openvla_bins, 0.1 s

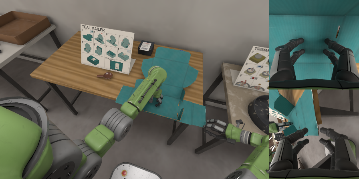R 417 211 719, -59 -6 80, 52 73 44, 31, tips 19 -24 146, 18 24 146, -18 24 147, -18 -24 146. L 111 77 828, 0 59 80, -95 -25 19, 56, tips 18 36 147, 18 -36 146, -18 -36 146, -18 36 147. Base. Camera 1506, 0 -60 -80

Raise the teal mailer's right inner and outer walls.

124 128 131 128 128 128 63 128 128 128 128 128 128 128 128 128 128 128 128 128 128 128 128 128 128 135 128 128 128 128 128 128 128 128 128 128 128 128 128 128 128
